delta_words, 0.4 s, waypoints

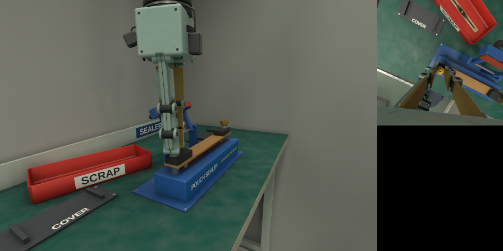R -35 127 412, 0 100 0, 21 0 98, 29. Camera 257, -1 23 97, 100 3 0

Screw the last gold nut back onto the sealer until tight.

R right 0 ccw 6 open 7
